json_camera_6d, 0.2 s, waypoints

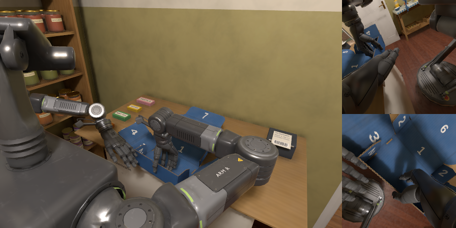R -51 213 757, -28 96 3, 44 10 89, 52, tips 21 39 125, 21 102 125, 4 109 124, -12 107 122, -28 103 103. L -240 202 807, -6 97 23, -86 -17 49, 29, tips 55 -104 74, 27 -143 97, 5 -153 102, -18 -143 101, -41 -123 85. Base. Camera 1469, 1 -87 -49
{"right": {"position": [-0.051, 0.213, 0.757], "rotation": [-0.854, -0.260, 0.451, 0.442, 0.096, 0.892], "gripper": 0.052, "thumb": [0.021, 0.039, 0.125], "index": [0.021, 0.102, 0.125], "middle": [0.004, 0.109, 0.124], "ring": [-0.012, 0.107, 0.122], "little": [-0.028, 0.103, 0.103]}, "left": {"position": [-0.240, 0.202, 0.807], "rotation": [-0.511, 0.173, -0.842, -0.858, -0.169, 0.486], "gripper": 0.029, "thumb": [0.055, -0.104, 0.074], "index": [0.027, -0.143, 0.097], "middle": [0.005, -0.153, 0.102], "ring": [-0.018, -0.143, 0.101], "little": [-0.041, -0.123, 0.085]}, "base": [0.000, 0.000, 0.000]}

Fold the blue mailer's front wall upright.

{"right": {"position": [-0.052, 0.228, 0.759], "rotation": [-0.853, -0.257, 0.454, 0.427, 0.157, 0.891], "gripper": 0.051, "thumb": [0.017, 0.044, 0.123], "index": [0.021, 0.106, 0.124], "middle": [0.003, 0.119, 0.124], "ring": [-0.012, 0.107, 0.122], "little": [-0.028, 0.104, 0.103]}, "left": {"position": [-0.238, 0.201, 0.811], "rotation": [-0.500, 0.172, -0.848, -0.864, -0.160, 0.477], "gripper": 0.030, "thumb": [0.055, -0.104, 0.073], "index": [0.027, -0.144, 0.096], "middle": [0.005, -0.154, 0.102], "ring": [-0.018, -0.145, 0.097], "little": [-0.043, -0.124, 0.084]}, "base": [0.000, 0.000, 0.000]}
